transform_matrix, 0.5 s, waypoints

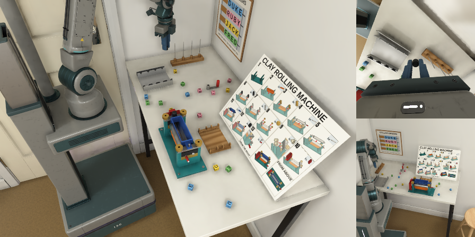R 492 106 126, 0 0 -100, 83 55 0, 17. Camera 24 -932 796, 32 62 -72, 89 -46 0
matrix: -0.550 0.835 -0.002 0.492 0.835 0.550 0.001 0.106 0.002 -0.001 -1.000 0.126; gripper: 0.017

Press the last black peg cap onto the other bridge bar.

matrix: 0.232 0.973 -0.006 0.456 0.973 -0.232 0.003 -0.003 0.001 -0.006 -1.000 0.155; gripper: 0.000
